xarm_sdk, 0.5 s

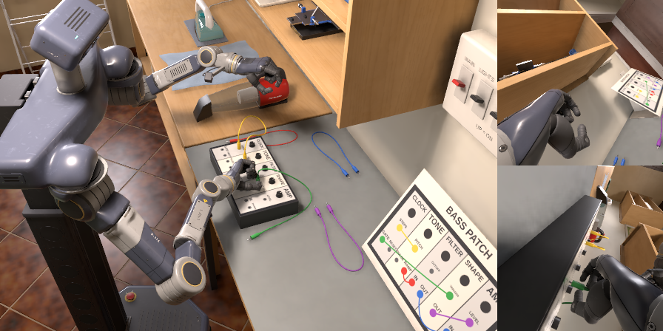R 466 158 931, 89 24 -38, -26 97 0, 8, tips 17 31 107, 18 64 108, 6 43 74, -10 40 66, -22 39 59. L 517 304 1166, 68 -30 -67, -61 28 -74, 8, tips 18 -30 107, 18 -64 108, 6 -43 74, -10 -41 66, -21 -39 60. Base. Camera 490 -1014 2053, -4 74 -67, 100 2 -3
right.set_servo_cartesian([465.6, 157.8, 931.3, 179.9, 67.6, -165.1])
right.set_gripper_position(70)
right.move_thumb(17.1, 30.6, 106.6)
right.move_index(17.6, 63.6, 108.1)
right.move_middle(6.5, 43.3, 74.0)
right.move_ring(-10.1, 40.4, 65.6)
right.move_little(-21.6, 38.9, 59.4)
left.set_servo_cartesian([516.8, 304.1, 1166.2, -132.1, 0.3, -114.3])
left.set_gripper_position(73)
left.move_thumb(17.6, -30.3, 106.6)
left.move_index(17.6, -63.5, 108.3)
left.move_middle(6.4, -43.4, 73.9)
left.move_ring(-9.7, -40.5, 66.4)
left.move_little(-21.5, -38.7, 59.9)
base.move(0.0, 0.0, 0.0)

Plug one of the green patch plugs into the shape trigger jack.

right.set_servo_cartesian([466.0, 157.8, 943.5, 180.5, 66.3, -164.4])
right.move_thumb(17.2, 29.7, 106.6)
right.move_index(17.6, 63.3, 108.1)
right.move_middle(6.4, 43.6, 73.4)
right.move_ring(-10.1, 40.4, 66.0)
right.move_little(-21.4, 38.6, 59.7)
left.set_servo_cartesian([516.8, 304.1, 1166.2, -132.2, 0.2, -114.3])
left.move_thumb(17.6, -30.2, 106.6)
left.move_index(17.5, -63.2, 108.2)
left.move_middle(6.3, -43.3, 74.0)
left.move_ring(-9.8, -40.6, 66.5)
left.move_little(-21.3, -38.6, 59.9)
base.move(0.1, 0.0, 0.0)
